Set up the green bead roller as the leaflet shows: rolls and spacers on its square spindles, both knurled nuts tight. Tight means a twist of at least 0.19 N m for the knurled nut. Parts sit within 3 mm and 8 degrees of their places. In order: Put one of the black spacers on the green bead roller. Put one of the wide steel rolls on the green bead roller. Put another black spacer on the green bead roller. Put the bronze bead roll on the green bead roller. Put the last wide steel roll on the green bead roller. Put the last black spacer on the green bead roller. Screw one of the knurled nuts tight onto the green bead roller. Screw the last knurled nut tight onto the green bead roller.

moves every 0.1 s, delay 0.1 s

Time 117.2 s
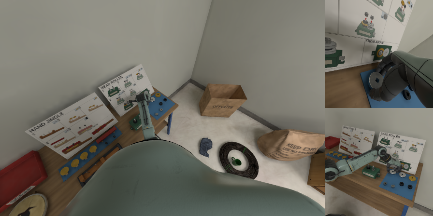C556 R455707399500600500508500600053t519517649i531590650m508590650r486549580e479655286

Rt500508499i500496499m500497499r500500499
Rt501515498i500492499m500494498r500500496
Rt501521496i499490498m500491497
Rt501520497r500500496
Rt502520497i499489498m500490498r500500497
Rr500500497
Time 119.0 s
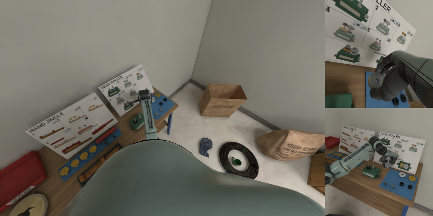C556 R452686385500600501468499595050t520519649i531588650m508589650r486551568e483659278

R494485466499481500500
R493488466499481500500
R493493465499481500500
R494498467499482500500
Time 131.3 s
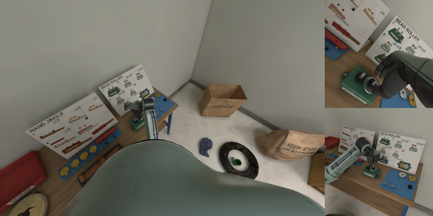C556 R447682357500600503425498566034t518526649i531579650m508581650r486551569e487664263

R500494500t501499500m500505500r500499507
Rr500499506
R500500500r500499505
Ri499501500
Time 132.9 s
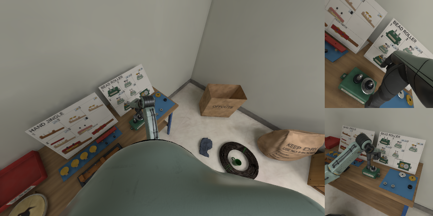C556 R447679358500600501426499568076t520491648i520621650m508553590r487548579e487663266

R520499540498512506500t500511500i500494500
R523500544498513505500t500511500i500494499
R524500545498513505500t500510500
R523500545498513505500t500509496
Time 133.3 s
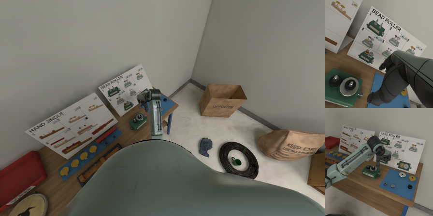C556 R456679376492600498440497580056t520506649i520609652m508553590r487548579e488660276

R523500545498513505500t500509490i499497499
R523500545498513505500t500503496i500493500
R523499545499513505500i500490495
R524500544499513505500t500501497i500490490
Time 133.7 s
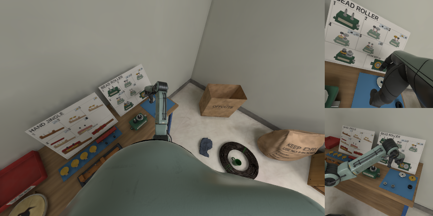C556 R466679395483598495457497590044t520515643i520604650m508553590r487548579e492654290

R523502544499514505500t500507495i500499501m500500499
R523505544499514505500t500502496i500502500m501500500
R522511542499513504500t500500499i500499498
R521516539499512504500t500504499i500492496m500500499r500500499
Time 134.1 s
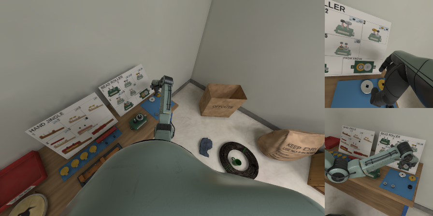C556 R476680415474596496476497597038t520518639i520599646m508553589r487548579e496645303

R517524532499512504500t500499500i500499497m499500500r500500501
R514530526499512504500t500501500i500500501r500500501
R509534518499513504500t500496500i500503499m500500501
R505534510499513505500t500499500i500500499
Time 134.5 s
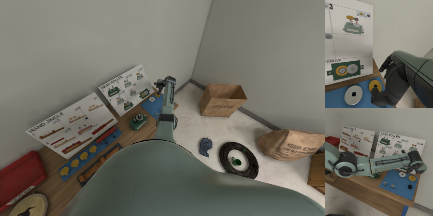C556 R482692428466594498493500600036t520519639i520596644m507553589r487548580e499635313

R502525503499509503500t500504500i501495499m500500498r500500498
R500510500t500499501i500500499m500500499r500500499
Rt500498500i500501498m500500501
R499501500501501500500m500500501r500500501
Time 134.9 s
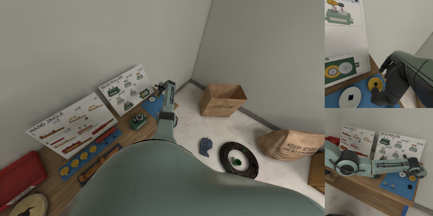C556 R483700430463593500504502600035t520519639i520594642m508553588r487548579e499633315

hold
Ri500500499
R500508500
R500518499
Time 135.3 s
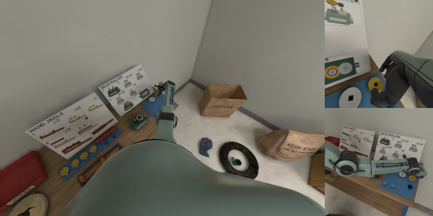C556 R483700430462593501504501600038t520517639i520595640m508553589r487548580e499634315

R501522499
R501519500
R500512500
hold
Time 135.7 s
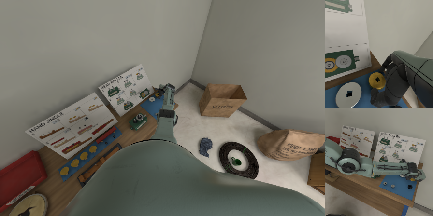C556 R483709430462593500504501600038t520517639i520595640m508553589r487548580e500631317

hold
R499503500t500501499i500500499
R498505500t501504493i501496493
R497507500t501505492i501495492
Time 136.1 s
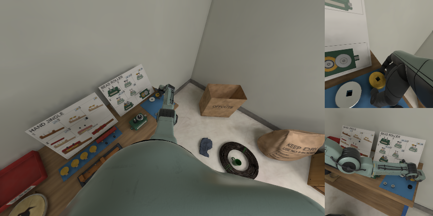C556 R483709430462593501504501600037t521517638i520595639m508553589r487548580e500630318

R498506501t501505492i501496493
Rt500502499i500500501
R500500500t499503502i500496501m500500499r500500499
Rt499502503m500500497r500500497
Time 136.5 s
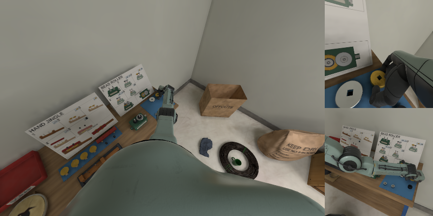C556 R483711430462593501504501600031t521521631i521591633m508553589r487548580e499629319

Rt500504500i501495498m500500497
Rm500500497r500501497
hold
hold
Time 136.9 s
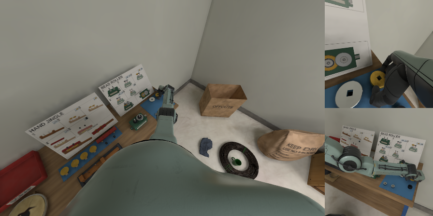C556 R483711430462593501504501600031t521522632i522590632m508553585r486549576e499629319

hold
R499500500
hold
R500500500
hold
hold
R500499500
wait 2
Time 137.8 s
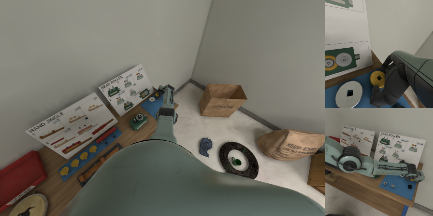C556 R483711430462593501504501600030t521522632i522590632m508553585r486549576e499629319

hold
Rt500502500i500499500
Rt501500500i500500501
R501499500t500499501i500501501
R502498499t499499502i499501502
R502497499i499501502
R501497500t499499502i500501503
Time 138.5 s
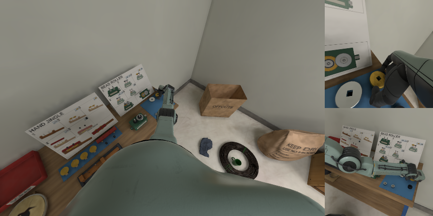C556 R483710430463593501504501600032t521521633i521591633m508553585r486549576e500630318

R500497501t499497505i499503506
Rm500500502r500500501
Rm500500503r500499503
Rt497500500m500500503
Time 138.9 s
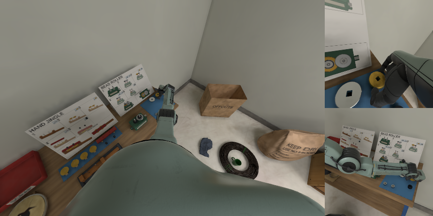C556 R483709430462593501504501600037t519518638i520595640m508553586r486549576e500630318

Rt498499500
Rt500499500
Rt501498500
hold
Rt501498500i500500499
Rt501500500
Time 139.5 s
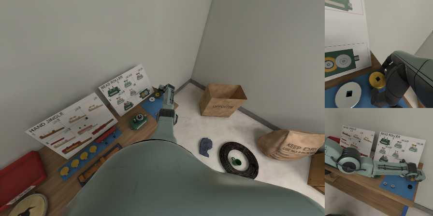C556 R483709430462593501504501600038t519517638i520595640m508553589r487548578e500630318

R500500501
R500500501
hold
Rt500502497i500499497m500500501r500500501
R499502500t501505492i501496492
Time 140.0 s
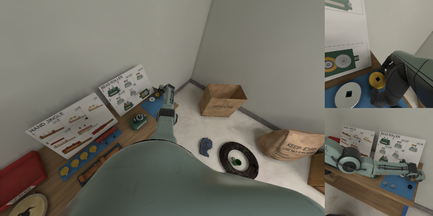C556 R483709430462593501504501600038t520517638i520595639m508553589r487548578e500630318

R498505500t502505492i502496492r500500501
R498505500t502504494i502496495
R498504500t501501499i501495498
R499502500t499501502i500497500
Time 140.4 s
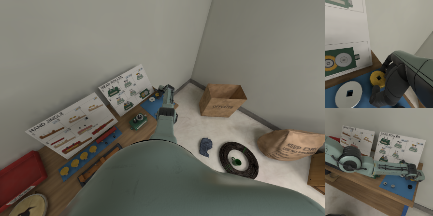C556 R483711430462593501504501600030t522522630i522590631m508553589r487548580e499629319

Rt499508500i500492498m500500497r500500497
Rt500514498i502487496m500500496r500500496
Rt501516497i502486495
Rt501516496i502485495m500500496r500500497
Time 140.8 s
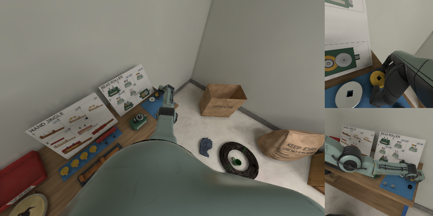C556 R483711430462593501504501600029t521522631i522589631m508553586r487548576e499628320

Rm500500496r500500497
Rm500500496r500500497
Rm500500496r500501497
Rm501500496r500501497
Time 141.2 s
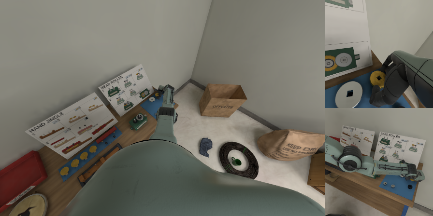C556 R483711430462593501504501600029t522522631i522589631m508553581r487549573e499628320

R500501500
R500499500m500501497r500501497
R500497500
R500494500
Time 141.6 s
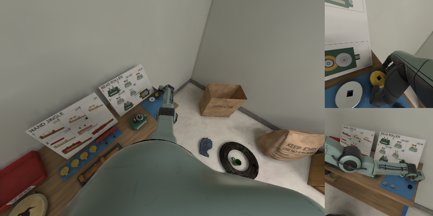C556 R483711430462593501504501600030t522522631i522589631m508553577r486550569e499629319

R499486499r500502499
R498479497500499500500
R495472491500493500500
R491468483500486500500
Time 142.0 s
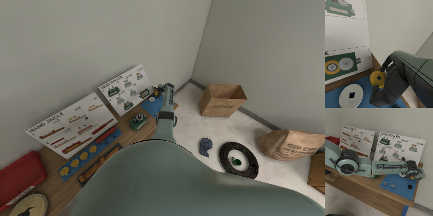C556 R482704429463593500502501600030t522522632i522589631m508554576r486552568e499633316

R486472473500482500500
R481480465500481501500
R478487461499480501500
R477489460499480501500
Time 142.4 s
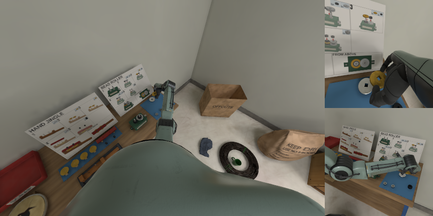C556 R475694416464593491477500597030t522522632i522589631m508554576r486552568e498641308

R477491460499480501500
R477492459499480501500
R477491459499480501500
R477490460499480500500
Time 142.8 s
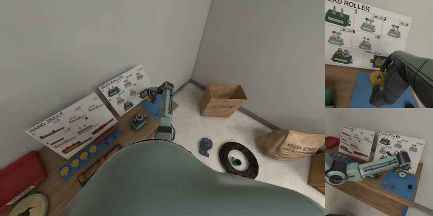C556 R465690398468593482450500586030t522522632i522589631m508554576r486552568e496647300

R477490460498480500500
R477491459498480501500
R477492460499480501500
R477492459499480501500
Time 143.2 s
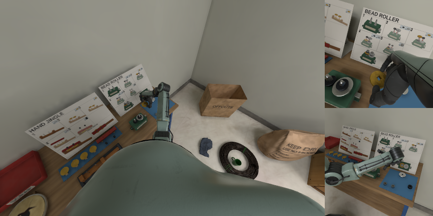C556 R456686380476593473427501568030t522522632i522589631m508554576r486552568e494651294

R477492459499481501500
R476493459499481500500
R476495459498480500500
R477498460498480500500
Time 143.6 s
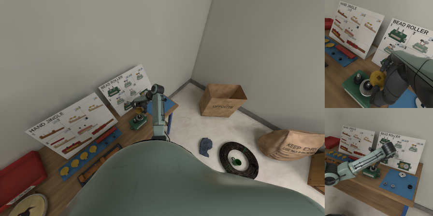C556 R446683362484593467411501545030t522522632i522589631m508554576r486552568e490654289

R481502468499482501500
R486506476499485501500
R493505487
R497501496499497501500
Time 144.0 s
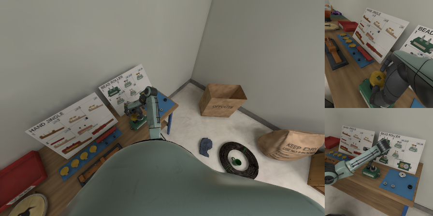C556 R439684348493593464403501522030t522522632i522589631m508554576r486552568e486656285

hold
R500499500
R500500500
R500504500500499499500
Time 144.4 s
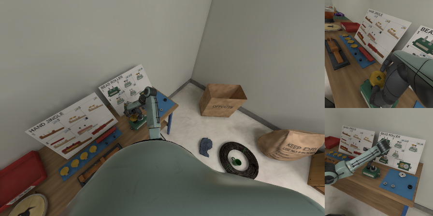C556 R439685348492593463402500521030t522522632i522589631m508554576r486552568e485656285

R500508500501498498500
R499512500
R499514500
R500514499
